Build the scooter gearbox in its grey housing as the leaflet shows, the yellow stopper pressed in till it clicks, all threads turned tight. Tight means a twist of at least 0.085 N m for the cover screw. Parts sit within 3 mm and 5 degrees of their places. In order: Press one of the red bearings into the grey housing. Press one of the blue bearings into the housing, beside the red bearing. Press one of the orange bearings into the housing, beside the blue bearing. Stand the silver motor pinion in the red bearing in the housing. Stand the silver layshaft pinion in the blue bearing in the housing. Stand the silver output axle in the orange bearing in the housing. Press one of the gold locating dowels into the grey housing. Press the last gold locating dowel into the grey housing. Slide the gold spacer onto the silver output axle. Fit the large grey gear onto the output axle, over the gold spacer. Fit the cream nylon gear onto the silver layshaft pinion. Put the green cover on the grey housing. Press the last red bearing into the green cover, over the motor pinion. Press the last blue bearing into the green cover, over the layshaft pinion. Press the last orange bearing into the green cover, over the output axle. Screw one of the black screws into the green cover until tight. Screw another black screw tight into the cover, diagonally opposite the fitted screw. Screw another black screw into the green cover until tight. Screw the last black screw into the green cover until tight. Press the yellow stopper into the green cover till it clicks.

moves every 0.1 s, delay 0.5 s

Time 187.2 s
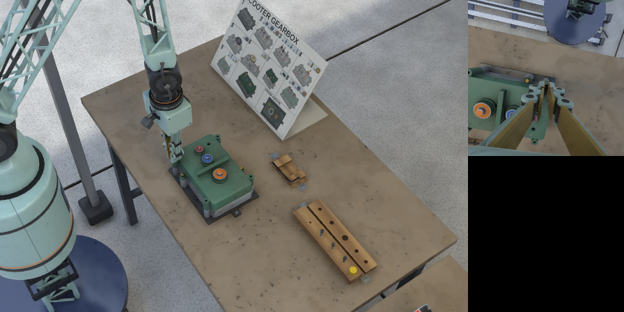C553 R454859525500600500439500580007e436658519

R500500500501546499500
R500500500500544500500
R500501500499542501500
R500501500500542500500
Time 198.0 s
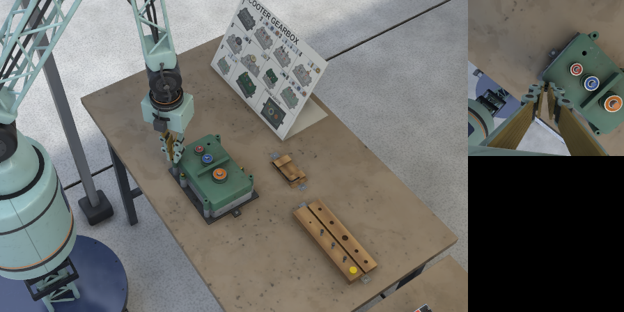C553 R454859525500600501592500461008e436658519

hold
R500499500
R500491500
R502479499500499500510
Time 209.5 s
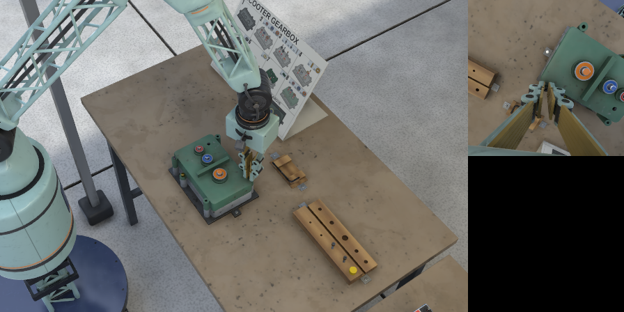C553 R511858508501600500422501562008e454670503

R500503500500541500500
R499503500500541500500
R499503500500541500500
R499503500500541500500
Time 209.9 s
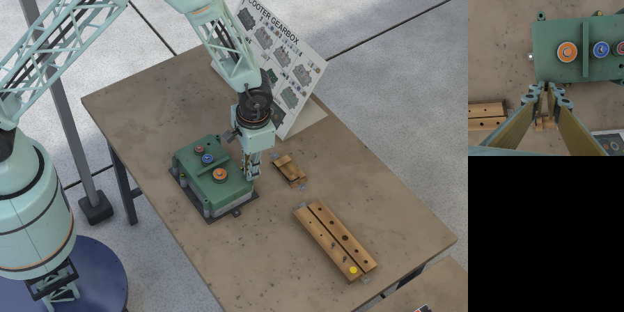C553 R511858508500600499471501596008e455670503

R499503500500541500500
R499503500500542500500
R499503500500543500500
R499503500500543500500
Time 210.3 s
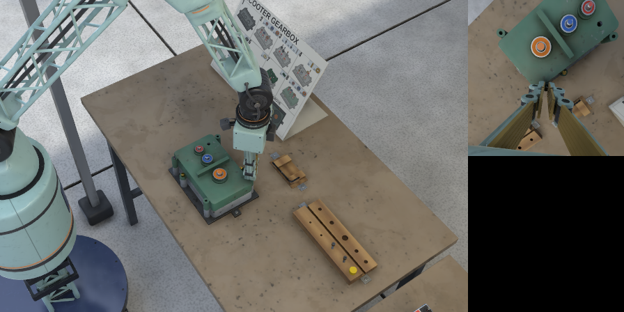C553 R511858508500600499530501595008e455670504

R499503500500542500500
R499503500501542501500
R499503500500542501500
R499503500500543500500
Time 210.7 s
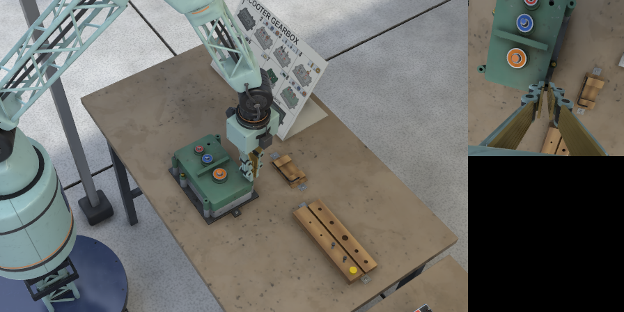C553 R511858508500600499580500561008e455670503

R499503500499543500500
R499503500500542500500
R499503500500542500500
R499503500500543500500
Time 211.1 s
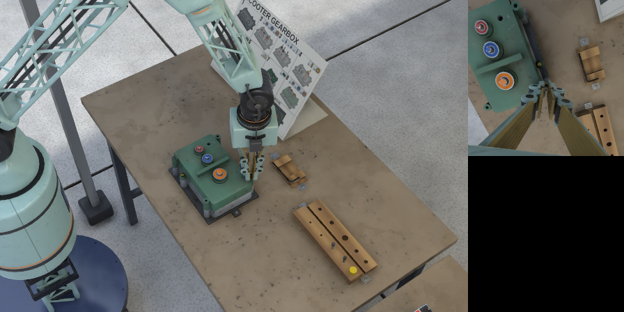C553 R511858508499600500600501503008e455670503

R499503500500543501500
R499503500500542500500
R499503500500530500500
hold
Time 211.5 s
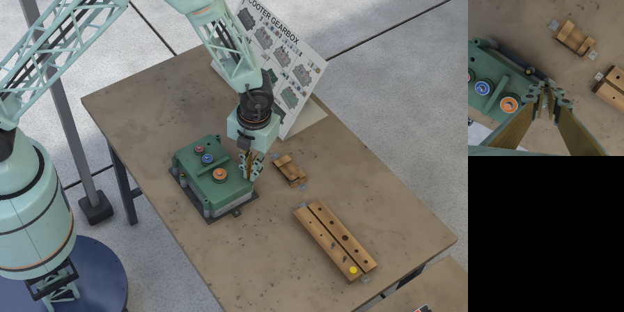C553 R511858508500600500583500444008e455670503

R499503500500503501500
hold
hold
R499503500500500500510
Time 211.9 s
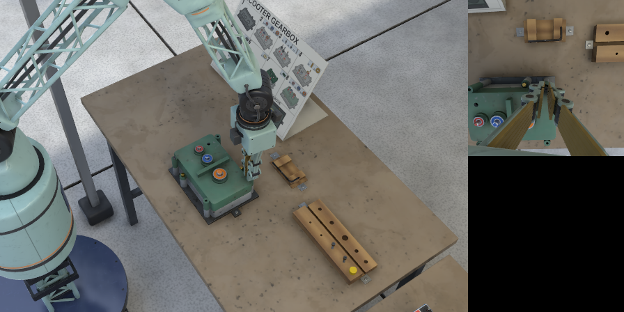C553 R511858508500600500535500407008e455670503

R499503500500500500509
hold
hold
hold
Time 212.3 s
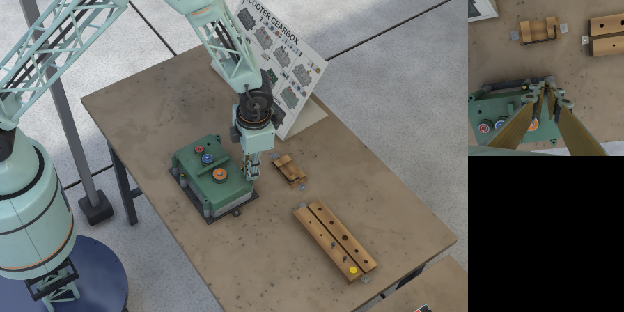C553 R511858508500600500530500405008e455670503

hold
hold
R500500500
R500498500
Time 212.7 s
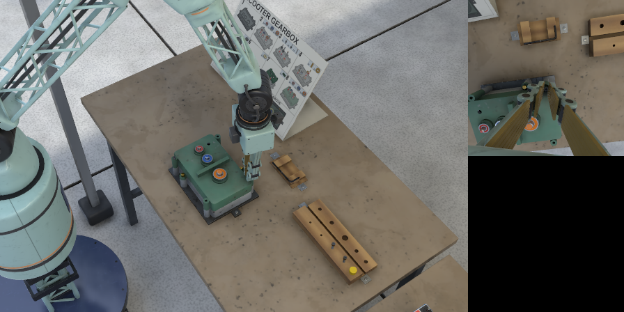C553 R511858508500600500530500405017e455670503

R500497500500488500500
R500498500500471500500
R500500500500461501500
R500500500500458501500
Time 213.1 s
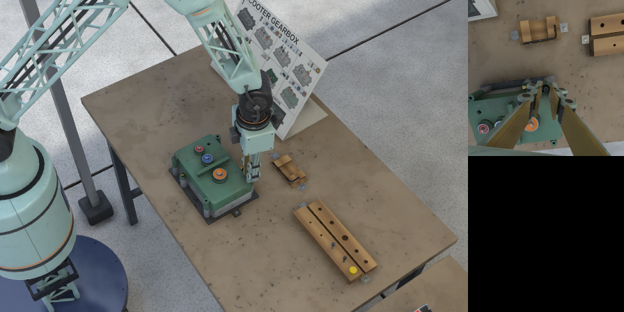C553 R511859508500600500530500405017e455671503

R500500500500458500500
R500500500501459500500
R500500500500459500500
R501500500500459500500
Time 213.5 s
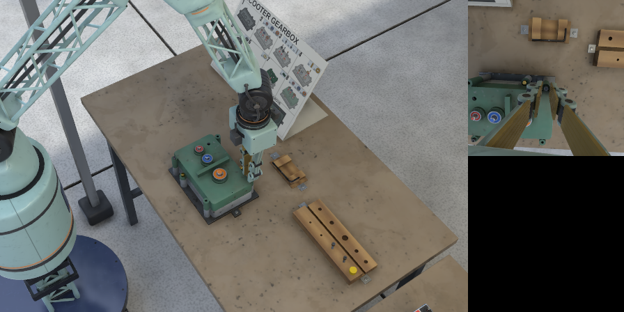C553 R510858508500600500555500417017e455670503

R500500501500459500500
R500500500500458500500
R500500500500458500500
R500500500500459500500
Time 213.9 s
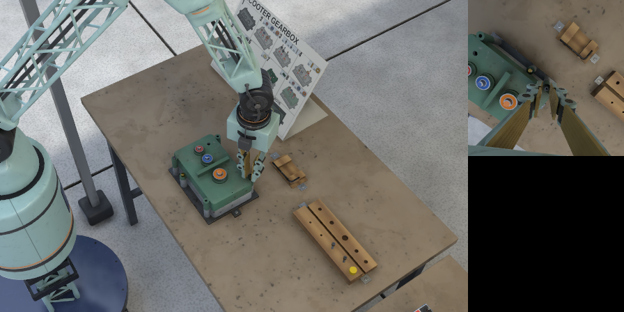C553 R510858508499600500593501464017e455670503

R500500500500459500500
R500500500500459500500
R500500500500459500500
R500500500500459500500
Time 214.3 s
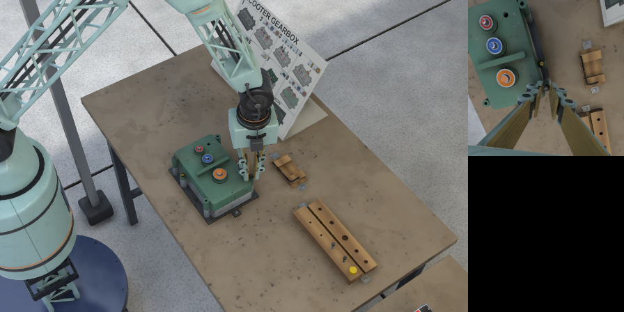C553 R510858508499600499598501518017e455670503

R500500500500459500500
R500500500500458500500
R500500500500459500500
R500500500500460500500
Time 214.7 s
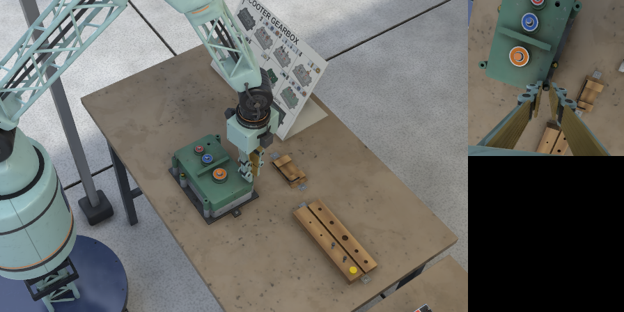C553 R511858508500600499564500577017e455670504

R500500500500460500500
R500500500500460500500
R500500500500460500500
R500500500500460500500
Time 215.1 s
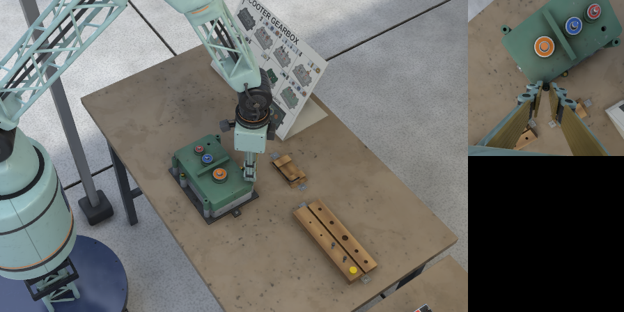C553 R511858509501600499507501600017e454670503

R500500500500460500500
R500500500500461500500
R500500500500461500500
R500500500500460500500
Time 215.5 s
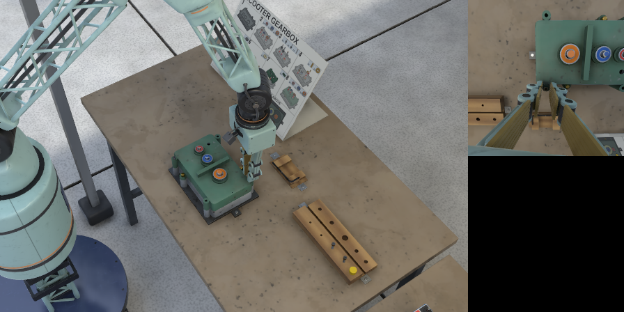C553 R511858509501600500457501590017e454670503

R500500500500460500500
R500500500500460500500
R500500500500460500500
R500500499500461500500
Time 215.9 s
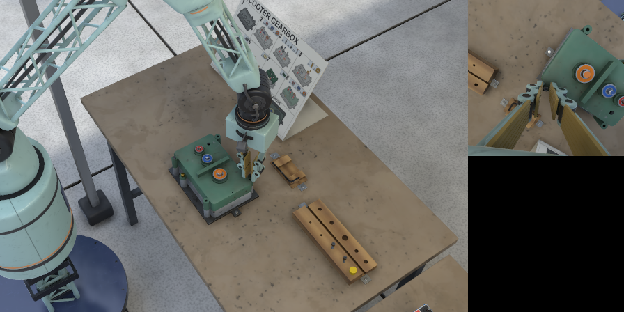C553 R511858509501600500413501550017e454670503

R500500499500460500500
R500500500500460500500
R500500500500466500500
R500500500500482500500
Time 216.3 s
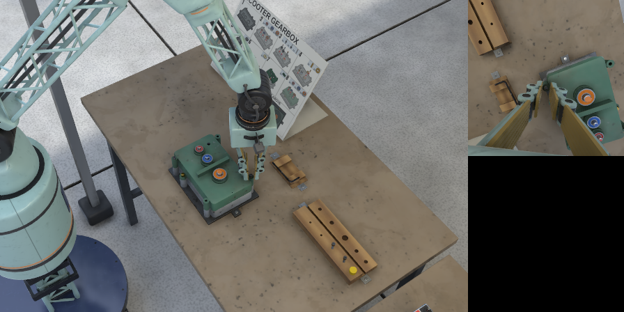C553 R511858509501600501401501485017e454670503

R500500500500495500500
hold
R500500500500501500483
hold
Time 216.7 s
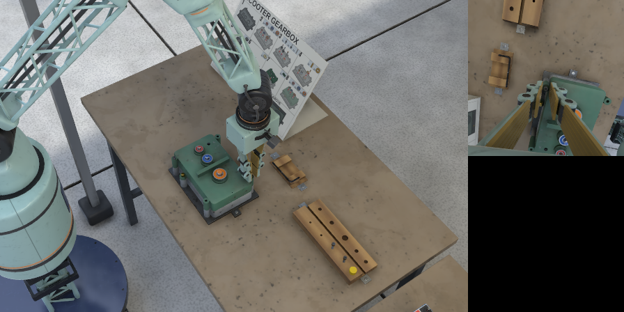C553 R511858508500600501426501433017e454670503

R500500500500500500500
hold
hold
hold
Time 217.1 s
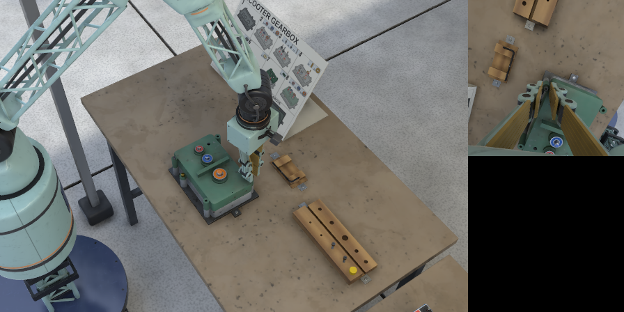C553 R511858508500600501433501426017e455670503

R500500500500506500500
R500500500500521500500
R500500500500535500500
R500500500500540500500
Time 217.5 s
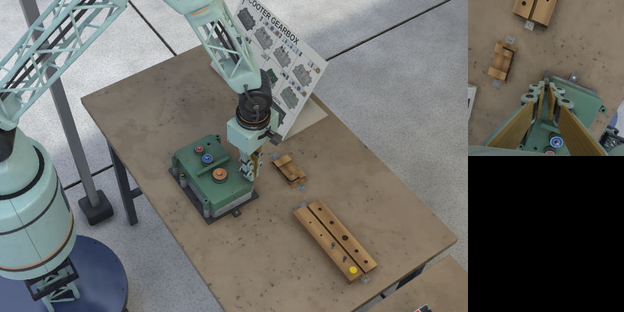C553 R511858508500600501433501426008e454670503

R500500500500540500500
R500501500500539500500
R500501500500540500500
R500501500500540500500
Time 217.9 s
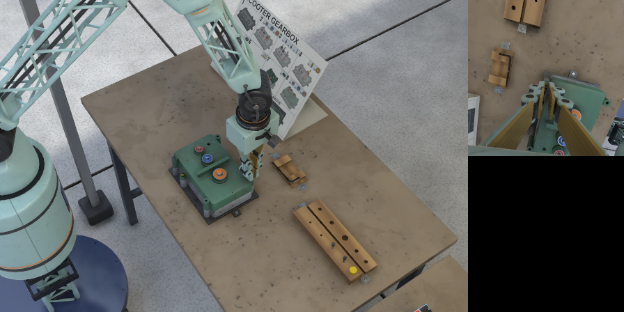C553 R511858508500600501419501441007e454670503

R500501500500540500500
R500501500500540500500
R499501500500540500500
R499501500500540500500
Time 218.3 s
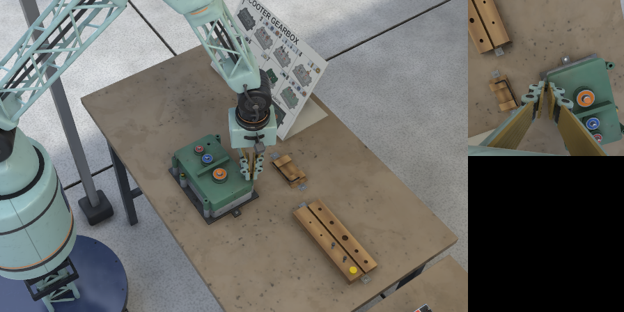C553 R511858508501600500400501497007e454670503

R499501500500540500500
R499501500500539500500
R499501500500539501500
R499501500500540501500
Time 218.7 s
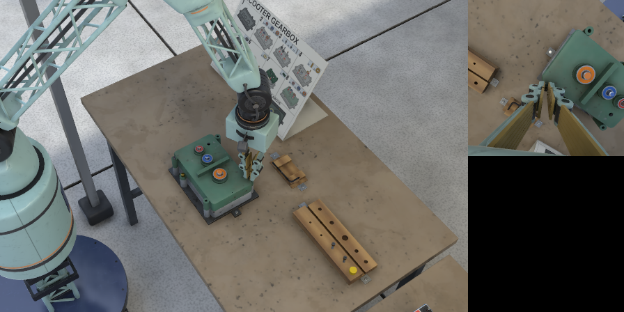C553 R511858508501600500416501554007e454670503

R499501500500540500500
R499501500500541500500
R499501500500541500500
R499501500500541500500
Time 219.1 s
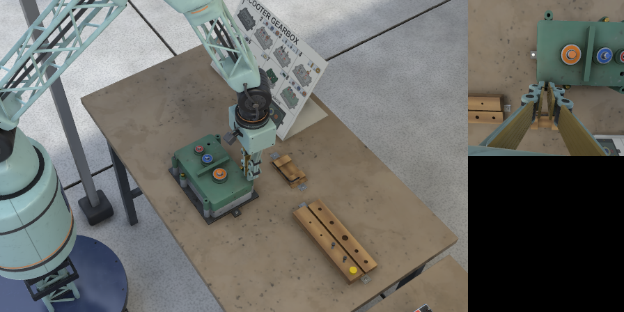C553 R511858508501600499461501592007e454670503

R499501500500541500500
R499501500500541500500
R499501500501541500500
R499501500500542500500
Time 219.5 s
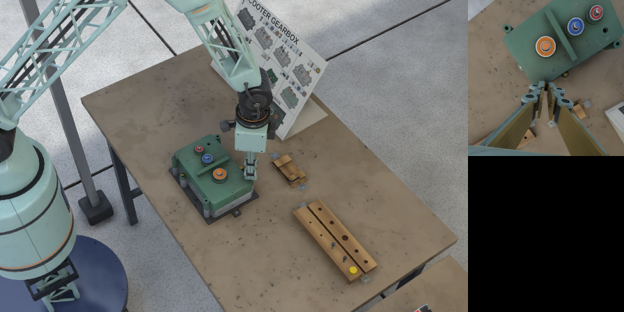C553 R511858508501600499513501599007e454670504

R499501500500541501500
R499501500500541501500
R499501500500541500500
R499501500500542500500
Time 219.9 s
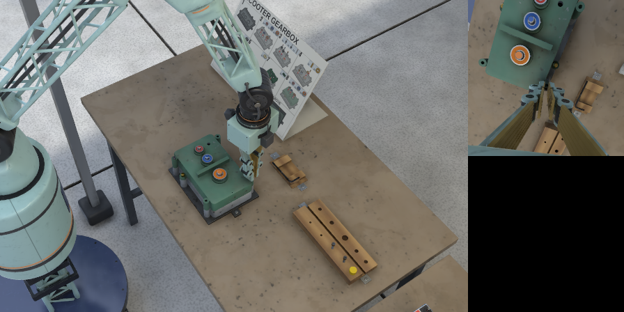C553 R511858508500600499573500568007e455670504

R499501500500541500500
R499501500500541500500
R499501500500541500500
R499501500500542501500
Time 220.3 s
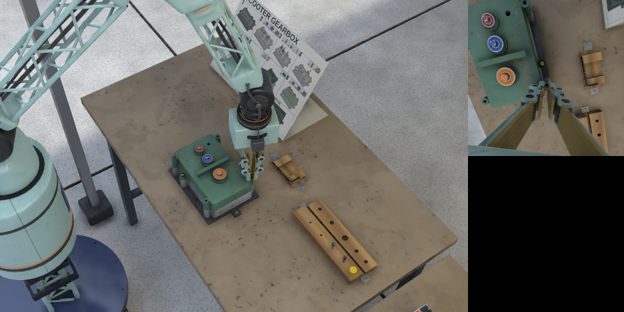C553 R511858508499600499598501521007e455670503

R499501500500542500500
R499501500500541500500
R499501500500539500500
R500501500501526501500
